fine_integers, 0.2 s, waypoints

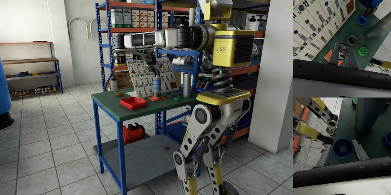R 317 -229 61, -22 67 -71, 95 31 0, 52. L 443 90 180, 32 -56 -76, -87 -49 0, 15. Base. Camera -651 853 426, 81 -50 -30, -53 -85 -2
31673,-22855,6078,-14335,-19803,-5949,5199,44271,9010,18034,22948,-13468,8476,1524,0,0,0

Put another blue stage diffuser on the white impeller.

31771,-22817,6575,-14322,-19757,-5912,4846,44337,9125,16014,23062,-13524,8219,919,-30,2,3
